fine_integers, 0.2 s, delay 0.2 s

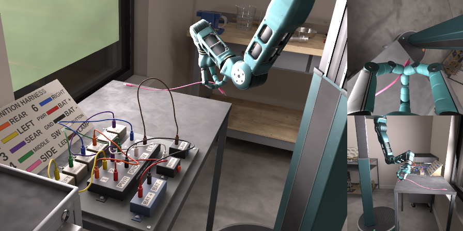R 171 -347 881, -40 23 -89, 8 97 22, 1, tips 0 -10 136, 4 2 135, -9 5 136. Base. Camera 494 888 1397, -11 -88 -46, -99 9 6
17050,-34750,88113,-516,-27071,-3258,83,0,-1031,13648,428,247,13533,-943,544,13637,0,0,0

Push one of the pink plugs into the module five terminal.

24736,-26770,92835,267,-28712,-1879,0,0,75,12857,-977,-556,12436,558,-256,12446,4,0,4
